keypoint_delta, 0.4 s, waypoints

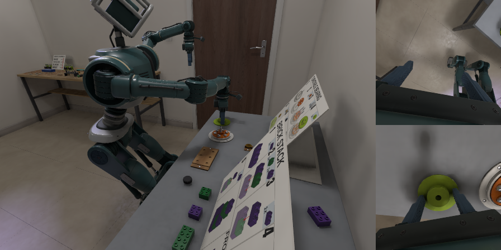R 160 470 963, 0 100 0, -7 0 -100, 62. L 4 215 1311, 0 100 0, -7 0 -100, 110. Base. Camera 490, -3 46 89, 100 6 0

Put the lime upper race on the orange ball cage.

R500500500497501461503501541 L500500500 B500500500
